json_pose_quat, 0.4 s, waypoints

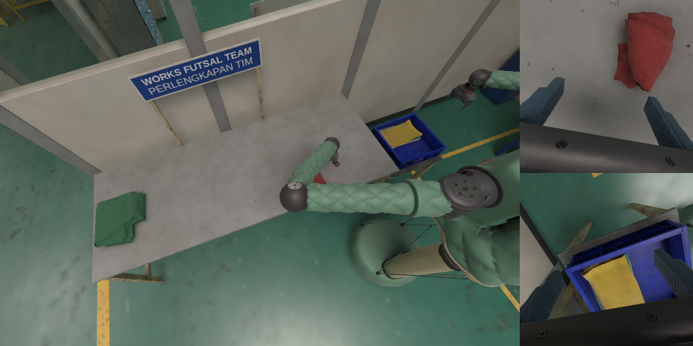R 610 -487 992, 0 0 -100, -99 15 0, 110. L 564 400 911, 0 0 -100, 15 99 0, 98. Base. Camera 0 905 2160, 46 -7 -88, -33 -94 -9
{"right": {"position": [0.610, -0.487, 0.992], "rotation": [0.003, -0.650, 0.760, 0.001], "gripper": 0.110}, "left": {"position": [0.564, 0.400, 0.911], "rotation": [0.001, 0.074, 0.997, -0.002], "gripper": 0.098}, "base": [0.000, 0.000, 0.000]}

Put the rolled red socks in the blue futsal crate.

{"right": {"position": [0.596, -0.508, 0.997], "rotation": [0.003, -0.642, 0.767, 0.001]}, "left": {"position": [0.542, 0.457, 0.880], "rotation": [0.003, 0.002, 1.000, 0.002]}}
